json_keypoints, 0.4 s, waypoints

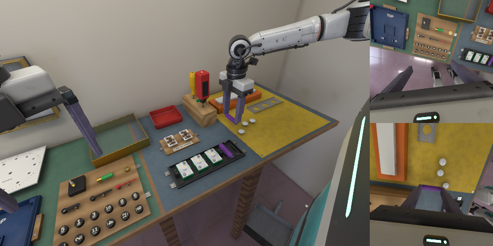R 431 -386 62, -1 1 -100, -93 38 1, 63. L 478 156 243, 0 0 -100, 0 -100 0, 128. Base. Camera 179 126 474, 56 -55 -62, -74 -66 -9
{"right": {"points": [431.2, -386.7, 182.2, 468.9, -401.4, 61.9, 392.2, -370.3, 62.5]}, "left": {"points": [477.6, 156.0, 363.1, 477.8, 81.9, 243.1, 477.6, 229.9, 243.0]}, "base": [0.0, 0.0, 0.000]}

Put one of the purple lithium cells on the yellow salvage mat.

{"right": {"points": [440.0, -402.5, 179.8, 470.5, -414.5, 59.6, 408.4, -389.6, 60.0]}, "left": {"points": [477.9, 156.2, 363.3, 478.1, 82.2, 243.3, 477.8, 230.2, 243.3]}, "base": [-1.2, -0.5, -0.001]}
